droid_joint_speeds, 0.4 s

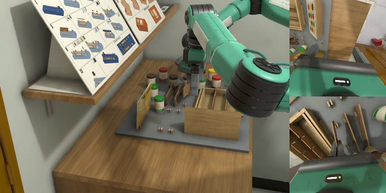R joints 106 40 -119 97 -80 70 -20, 615 -231 84, 0 0 -100, 95 -31 0, 2. L joints 107 39 -89 105 -74 98 -112, 542 154 280, 0 0 -100, 0 100 0, 110. Torso joints 641. Base. Camera 425 1141 723, 25 -86 -44, -96 -27 -2

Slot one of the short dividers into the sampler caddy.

[0.22, 0.11, -0.11, 0.43, -0.01, -0.03, 1.50, 1.00, 0.00, 0.00, 0.00, 0.00, 0.00, 0.00, 0.00, 0.00, -0.002, 0.000, 0.000, 0.000]
